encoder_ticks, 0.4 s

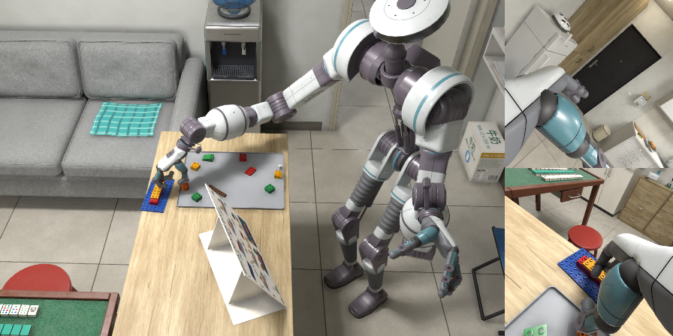R joints 35 33 -7 89 32 -64 26, 766 -415 54, 6 22 -97, 96 -27 0, 25, tips 24 26 133, 25 90 135, 9 54 93. L joints 32 17 35 138 -11 -78 94, 542 621 525, 96 21 -16, 22 -98 0, 119, tips 21 14 152, 30 -130 154, 6 -130 154. Torso joints 519. Base. Camera 1315 1076 1616, -39 -62 -68, -85 53 0
2448,2429,1966,3057,2411,1318,2343,25,24,26,133,25,90,135,9,54,93,2407,2243,2450,3621,1925,1158,3112,119,21,14,152,30,-130,154,6,-130,154,519,0,0,2048

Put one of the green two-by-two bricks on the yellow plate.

2425,2461,1986,3028,2673,1351,2136,26,24,27,134,25,90,135,9,54,93,2406,2242,2449,3620,1924,1158,3112,119,21,13,152,30,-130,154,6,-130,154,519,0,0,2048
